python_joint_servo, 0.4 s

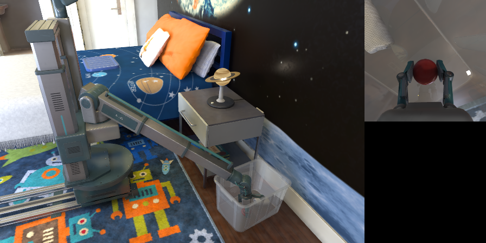R joints 34 64 259 258 1 -54 -3, 809 -513 32, 15 -9 -98, -52 -86 0, 52. Torso joints 198. Base. Camera 79 -1419 1275, 28 82 -49, 94 -33 0
arm.servo_j([0.597, 1.113, 0.259, 0.258, 0.013, -0.935, -0.061])
arm.gripper.move(0.052)
torso.move(0.198)
base.move(0.000, 0.000, 0.000)

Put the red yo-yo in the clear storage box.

arm.gripper.move(0.075)
